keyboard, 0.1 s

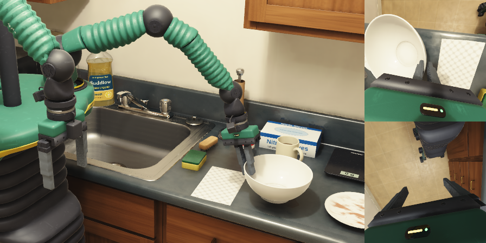R -264 589 1038, 0 100 0, 46 0 89, 110. L 226 778 1399, 26 95 -16, -82 30 49, 14. Base. Camera 1782, 1 40 92, 100 -2 0

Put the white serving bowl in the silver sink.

L> r13 x13
